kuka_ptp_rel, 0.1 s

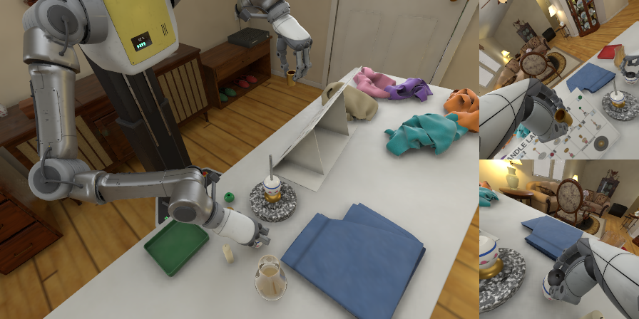R joints 16 42 -32 96 37 -46 42, 635 -288 859, 0 35 -94, 100 0 0, 33, tips 14 26 134, 26 74 136, 6 75 136, -11 43 68. L joints 68 53 -68 131 45 -80 76, 586 83 1145, 0 0 -100, -96 30 0, 20, tips 16 -32 134, 26 -70 135, 7 -68 135, -11 -47 60. Torso joints 864. Camera 848 -564 1492, -44 56 -70, 85 51 -12

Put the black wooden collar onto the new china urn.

R: GRIP(18.3)
R: SET_index({index_x -0.2, index_y -1.3, index_z 0.0})
R: SET_ring({ring_x 0.0, ring_y 0.0, ring_z -1.1})
L: GRIP(5.6)
